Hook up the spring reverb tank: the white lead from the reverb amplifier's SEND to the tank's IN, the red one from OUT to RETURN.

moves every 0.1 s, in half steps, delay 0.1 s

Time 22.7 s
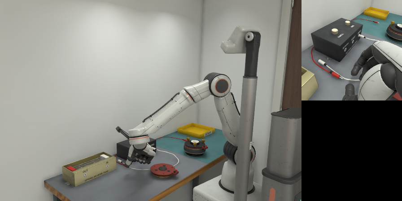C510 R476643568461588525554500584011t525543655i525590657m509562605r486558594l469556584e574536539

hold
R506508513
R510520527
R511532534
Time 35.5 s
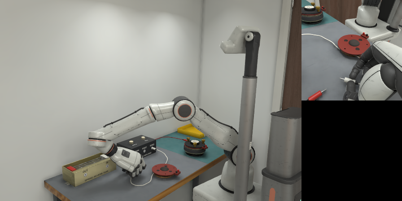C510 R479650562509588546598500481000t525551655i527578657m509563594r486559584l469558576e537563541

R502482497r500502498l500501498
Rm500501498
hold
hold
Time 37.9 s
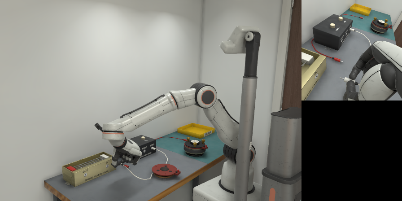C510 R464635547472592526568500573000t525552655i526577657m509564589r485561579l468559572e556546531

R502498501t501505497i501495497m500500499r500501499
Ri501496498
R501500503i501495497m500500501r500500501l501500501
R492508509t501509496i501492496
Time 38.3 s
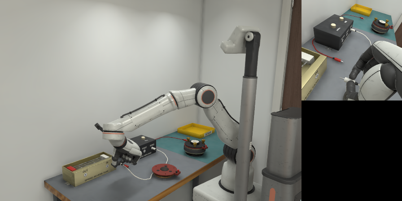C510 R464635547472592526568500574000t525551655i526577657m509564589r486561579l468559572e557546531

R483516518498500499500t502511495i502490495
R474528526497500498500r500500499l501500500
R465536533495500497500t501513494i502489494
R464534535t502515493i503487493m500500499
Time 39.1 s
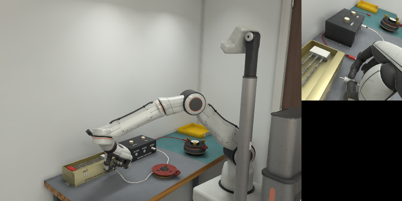C510 R452646557475594523568500574000t524552655i528577658m509564589r486561580l469559573e545555534

R501500503t504519490i502482489r500501499l500501499
Rt504515492i502486491m500501498r499502497l500501498
Rt503511494i502490494r499501498
Rm500500499
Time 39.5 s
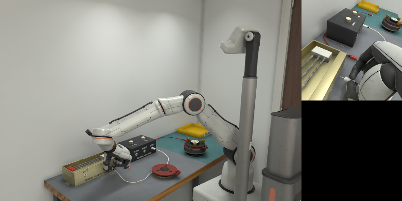C510 R452646558475594523568500574000t524552655i526577657m509564588r486562578l468560571e545555534

Rm500500501l501500501
Rt503513493i502489494r500500501l501499501
Rt503515492i502487492m500500501
R502498501498500499500
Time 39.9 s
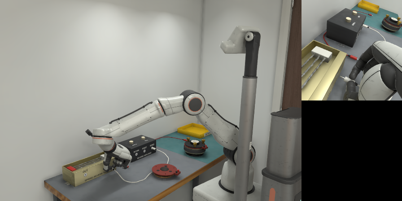C510 R452646558475594523568500574000t524552655i526577657m509565588r485562579l468560572e545555534

R499498502496498495500
R498498503494496494500
R500498504494496494500
R501498503
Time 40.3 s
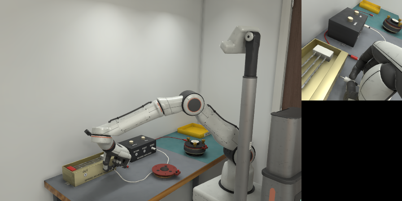C510 R451646558478596519566500575000t524552655i526577657m509564588r485562579l469559572e545555535

R498498503
R496498507500500500500
R495498509
R494498506
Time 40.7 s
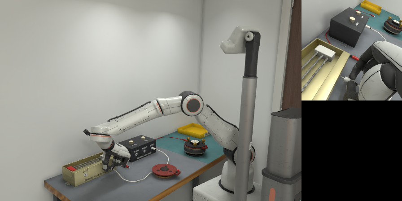C510 R451646559479596519566500575000t524552655i526577657m509564588r485562579l469559572e544556535

R498498503
Rt504518490i503484491
Rt504521488i504481489
R499498502t504524486i504478486
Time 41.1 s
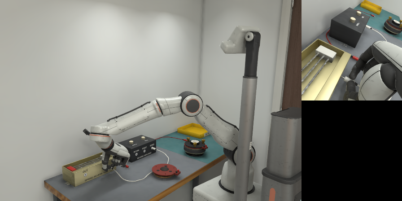C510 R451647560479596519566500575000t525553655i530578659m509564588r485562579l469559572e543557535

Rt504526485i501474481
Rt506528482i505472479
Rt507530481i506471479
hold
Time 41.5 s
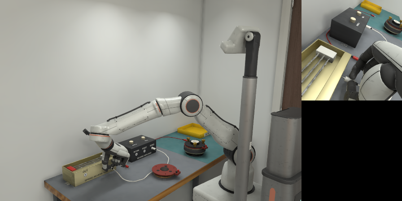C510 R450646560479596519566500575000t524553655i526577658m509564588r485562579l469559572e543557535

Ri506472480
hold
hold
R500498500500500500500
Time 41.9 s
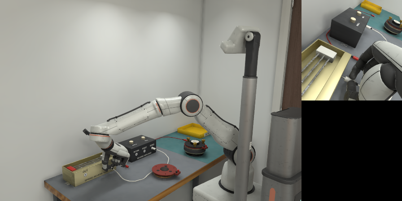C510 R450646560479596519566500575000t524553655i526577658m509564588r485562579l469559572e543557535

R499498502500502500500
R495498504
R493498508
R492498509
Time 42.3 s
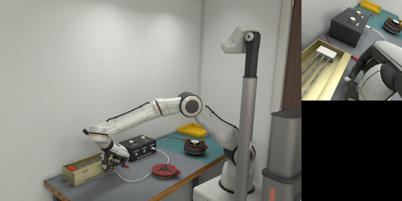C510 R450646560479596519567500574000t524553655i526577658m509564588r485562579l469559572e542557535

R489500512
R489498512
R485498514
R484500516t506529481i507471479
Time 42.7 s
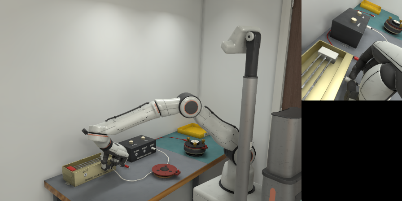C510 R449646561479596519567500574000t523553655i526578658m509564588r485562579l469559572e541559536

R484500516
hold
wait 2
R493500508t506526484i506474482
R498498503t505522487i505478485r500500499
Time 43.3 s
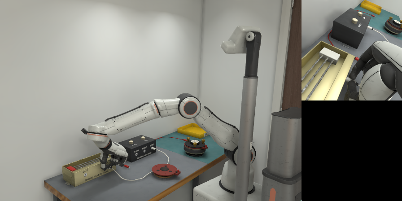C510 R448646562479596519567500574000t523553655i526577657m509564588r485562579l469559572e541559536

R500498500t504518490i504481488
R504498498t503514492i503484491
Rt503513493i503486492
R503498499t502512493i501487492
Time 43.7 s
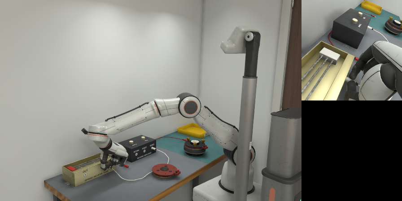C510 R448646561479596519567500574000t524553655i529577658m509564588r486561579l469559572e542558536

Rt501511494i500488492
Ri501489493
Rt502509496i502491495
Rt501507496i501492496
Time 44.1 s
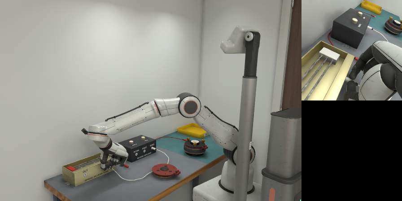C510 R448646562479596519567500574000t524552655i526577657m509564588r486561579l469559572e542558536

Rt501504498i501496498
Rt500501500i501500500
Rt500499500i500501500
Rt500498500i500502500
Rt500497500i500502500
Rt500497500i500503500
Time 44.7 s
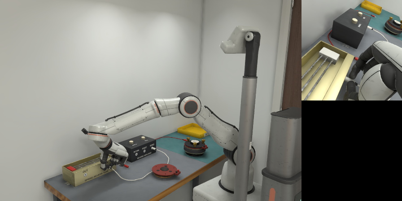C510 R448646561479596519567500575000t524550655i527579657m509564588r486561579l469559572e542558536

Rt500493500i498510499m500498506r500498505l501498505
Ri498511499m500497510l500498504
Ri498507499m500498512r500497510l501497508
Rm500500509r500499505l501499505
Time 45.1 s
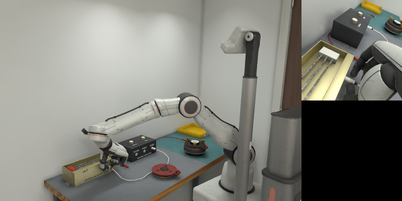C510 R448646561479596519567500575009t524545655i525588657m509562594r486560583l469557575e542558536

Rm500500507
Rm500500503r500500503l501500502
Rm500500503l501500502
Rr500500503l500500502
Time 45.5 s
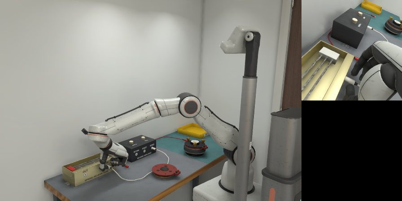C510 R448646561479596519567500575011t524543655i525590656m509561604r486558589l469556581e542558536

Rr500500503l500500503
hold
Rr500499502
R503492499l501500501
R504478498r500499501
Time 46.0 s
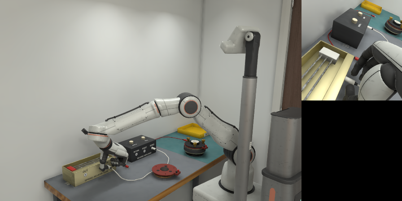C510 R448646561479596519567500575011t524543655i525590656m509561605r486558593l469556584e542558536

R507460495500498500500
R511442493500494500500
R518430496500486500500
R528422507497474501500
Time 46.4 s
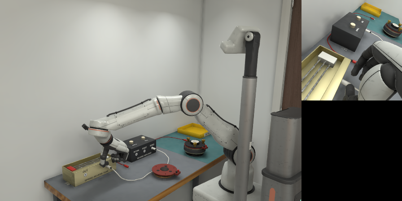C510 R450637560478596518564500577011t524543655i525590656m509561605r486557594l470556584e547552536

R540428523495466502500
R551444540493464501500
R557466553491464500500
R559484561489466499500
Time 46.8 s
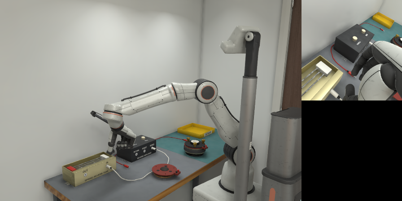C510 R458623565474596508542504590011t524543655i525590656m509561605r486557594l470556584e568538542

R558494563488466498500
R556496564488466498500
R554496563488468498500
R554496563486468497500
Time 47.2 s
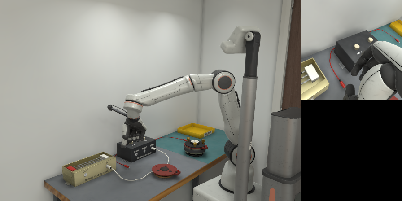C510 R470622578476597492517513598011t524543655i525590656m509561605r486557594l470556584e587531547

R554498563487468495500
R552498562488468493500
R552498562488468493500
R553496560488468493500
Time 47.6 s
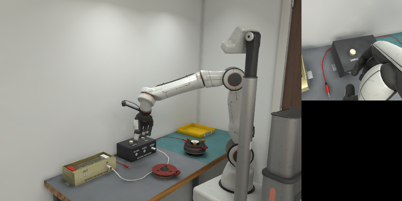C510 R482622591484596476493523597011t524543655i525590656m509561605r486557594l470556584e597529549

R554496563489466491500
R552498562492466491500
R552498562493466492500
R554498563494466494500
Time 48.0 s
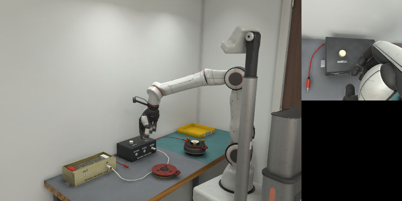C510 R492622602495594466473531591011t524543655i525590656m509561605r486557594l470556584e599529550

R557498565494464494500
R556500564496464495500
R556498567499464497500
R556498567501464498500
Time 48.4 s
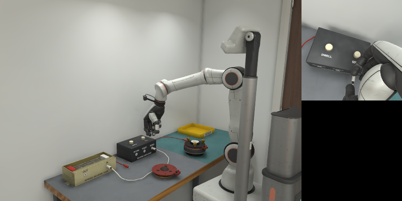C510 R505622616509592462452537579011t524543655i525590656m509561605r486557594l470556584e598530553

R559498566500462500500
R560500569501462503500
R561500567502464505500
R561498567501464510500
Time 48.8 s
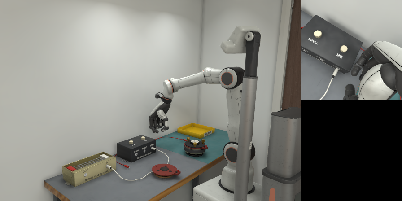C510 R518622631519592466431537563011t524543655i525590656m509561605r486557594l470556585e597530558

R561498567502466513500
R559500566502466513500
R557500565499466513500
R557500565498466515500
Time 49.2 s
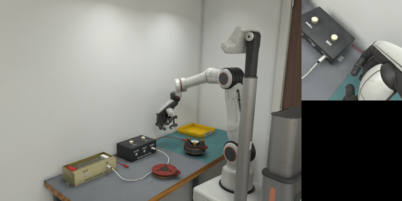C510 R530622646519594472414530542011t524543655i525590656m509561605r486557594l470556584e597532565

R558500563496468516500
R555500561496468516500
R555500561494468515500
R555500561492468514500
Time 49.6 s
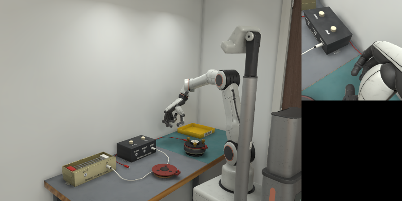C510 R544622662513596475403518516011t524543655i525590656m509561605r486557594l470556584e597538583

R555504561493466512500
R553512560491466511500
R551526556490466510500
R547542552491466508500
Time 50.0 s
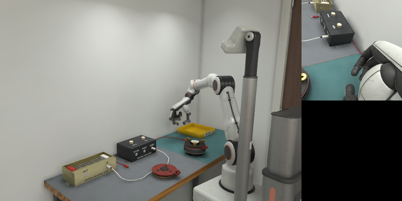C510 R554623674510596473401509493011t524543655i525590656m509561605r486557594l470556584e598546598

R541558542492464507500
R532570532491464504500
R521572524493466501500
R515564518496470500500
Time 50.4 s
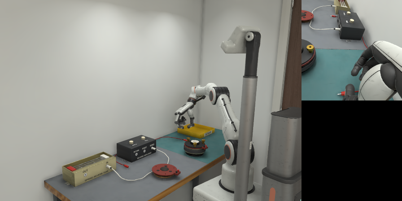C510 R564637684512594469407500464011t524543655i525590656m509561605r486557594l470556584e598569620

R510550510498476499500
R508534507499484497500
R503520502499490497500
hold
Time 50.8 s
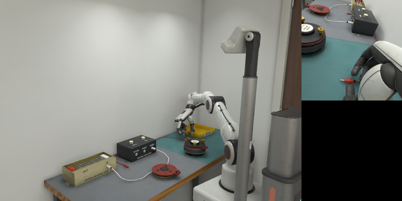C510 R566646687516594470413499451011t524543655i525590656m509561605r486557594l470556585e596578625

hold
hold
hold
hold
R500498496
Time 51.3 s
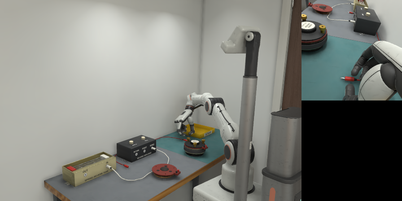C510 R566647687517594470414500449011t524543655i525590656m509561605r486557594l470556585e596580626

hold
hold
hold
R491504492
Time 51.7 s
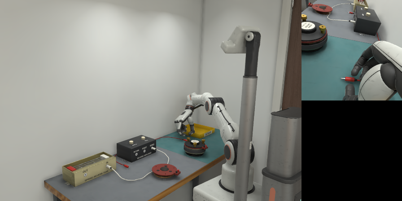C510 R566647687517594470414500449011t524543655i525590656m509561605r486557594l470556585e596579625

R482510487
R480518486
R484522488
R489522491
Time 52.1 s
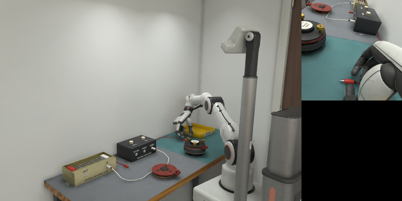C510 R563650685518594470414500449011t524543655i525590656m509561605r486557594l470556585e594578625

R496518495502498501500
R501516498
R501516498
hold
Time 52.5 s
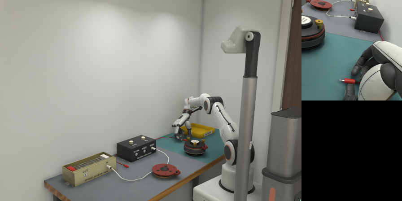C510 R562655685518594471414500448011t524543655i525590656m509561605r486557594l470556585e593579625

R501502498
Rt500501500
hold
Rt500502500i500497500
R499500497t500504500i500495500
R499498497
Rt500504500i501495500
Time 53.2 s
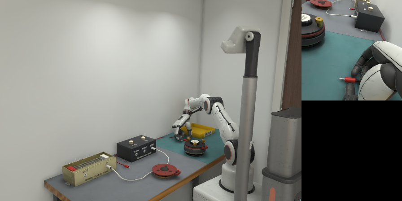C510 R562655685518594471414500449009t524545654i525588656m509561605r486557594l470556585e593579625

Ri501495500
Rt500502500i501495500
Rt500503500i500495500
Rt500503500i500495500
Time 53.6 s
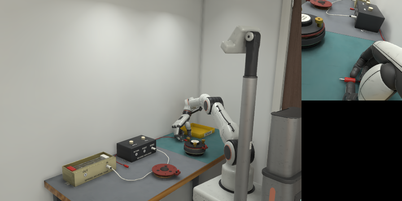C510 R562655685518594471414500448001t524549654i526582657m509562605r486557594l470556585e593579625

Rt500504500i500495500
Rt500500499i500498499
Rt501504498i501496497m500500497r500500497l500500498
R501500498t501507496i502493495m500499495r500500496l501500496
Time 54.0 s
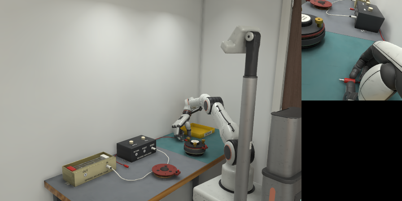C510 R562655685518594471414500448000t524550655i526579657m509561605r486557594l470556584e593579625

Rt501508497i502493496r500500496
Rt500509497i501492497m500500495r500500496l501501496
Rt500507498i500494498m500500495r500500496l501501496
Rt500506498r500500496
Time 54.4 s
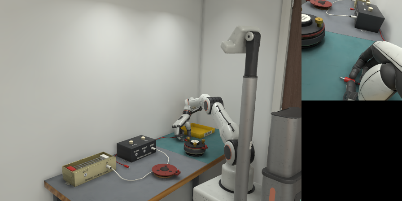C510 R562655685518594471414500449000t525552654i527578656m509561599r486557589l470556580e593579625

Rt501507497m500500496r500501496l500501497
Rt501508496i502493496m500500496r500501496l500501497
Rm500500496r500501496l500501497
Rm500501496r499501496l500501497
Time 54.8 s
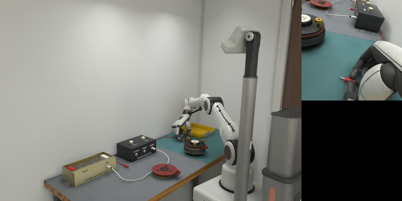C510 R562655685518594471414500448000t525552654i527578656m509561594r486558584l470558575e593579625

R498492499
R497484501
R496474502t500505498i500495498m500502498r500502499l500501499
R496470502t500503499i500498499
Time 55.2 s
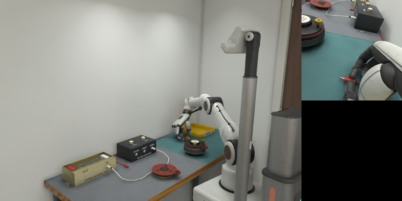C510 R561653685518594471414500449000t525552654i527578656m509562590r486558581l469559573e593579625

R495468502m500501499r500502499
R495470502i500497499m500500501
R497482501t500504499i500496499
hold
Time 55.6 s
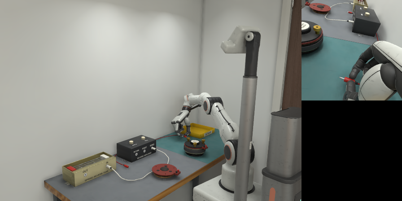C510 R560647686517594471414500449000t525551654i526578657m509564589r486560580l469560572e593579625

hold
hold
R499478493502504501500
R498456487503506502500
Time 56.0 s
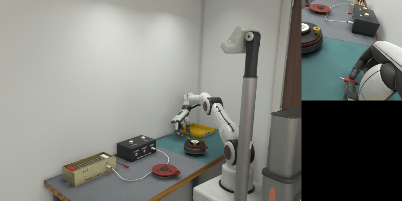C510 R560647686517594471414500449000t524552655i526578657m509564590r486560580l469560572e593578624

R497430480505508503500t501505498i501495498r500501500l501499501
R495416476505510503500
R493402475505512503500
R492398473505514503500
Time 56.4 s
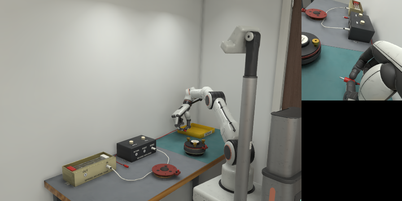C510 R559631682514595473411500455000t525552655i526578657m509564590r486561580l469559573e595564616

R493398471503514502500
R491396467502512501500
R488398465502512501500t501506497i501495497
R483402461502512501500i501494497m500500499l500501499
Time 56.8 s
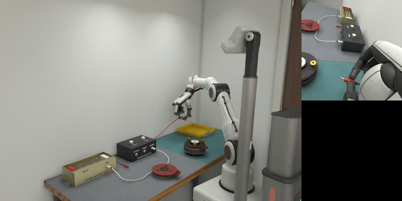C510 R557609676510596475407500464000t525552655i526578657m509564590r486561580l469559573e597553606

R479404456500512500500t501507496i501493496
R474404453500512500500t500508496
R470410448500512500500t501509495i502492495
R467414445497512501500t501508496i502493496r499500499
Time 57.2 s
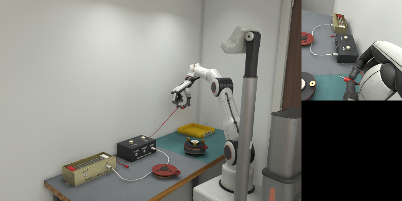C510 R552588667507597476404500473000t525552655i526577657m509564589r486561580l469560572e597544595

R466418442496512500500t501509496i502492496
R461420439496512500500i501491495
R459426435494512499500
R457430434494510499500
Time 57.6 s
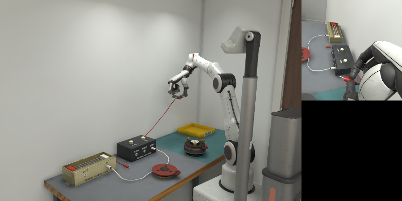C510 R543571654506596473402500482000t525552655i526577657m509564589r485561579l469560572e596539586

R455434433493510501500
R454434430493510501500
R454434428491510500500
R455438429490510501500
